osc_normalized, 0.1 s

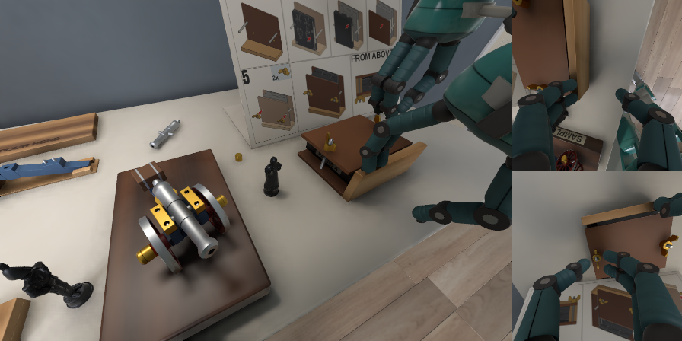R 512 -122 94, 0 0 -100, -57 82 0, 18, tips 0 -18 145, 12 17 146, -12 17 147. L 365 -107 63, 19 16 -97, -72 -65 -25, 56, tips 0 37 146, 12 -36 147, -12 -36 147. Base. Head 15 45. Camera 185 21 226, 68 18 -71, 26 -97 0

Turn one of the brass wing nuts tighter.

[0.003, 0.001, -0.001, -0.002, -0.004, 0.009, 0.71, 0.000, 0.000, 0.000, 0.000, 0.000, 0.000, 0.000, 0.000, 0.000, 0.000, 0.000, 0.000, 0.000, 0.000, 0.000, 0.16, 0.000, 0.000, 0.000, 0.000, 0.000, 0.000, 0.000, 0.000, 0.000, 0.000, 0.000, 0.000, 0.000, 0.000]
